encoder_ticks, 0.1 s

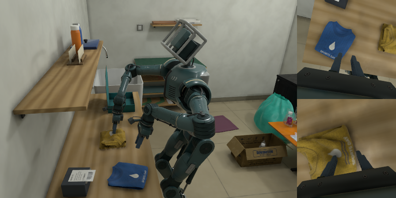R joints 87 24 -112 95 -106 59 78, 487 -61 37, 21 9 -97, 0 -100 -9, 58. L joints 110 81 -118 140 -112 73 -118, 357 288 158, 34 0 -94, -1 -100 0, 28. Torso joints 406. Base. Camera 438 1266 866, -13 -90 -42, -99 14 0
3040,2316,770,3123,837,2717,2939,58,3301,2969,706,3643,774,2873,705,28,406,0,0,2048

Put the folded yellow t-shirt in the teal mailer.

3027,2312,766,3114,825,2708,2941,58,3301,2969,706,3643,774,2873,705,28,406,0,0,2048
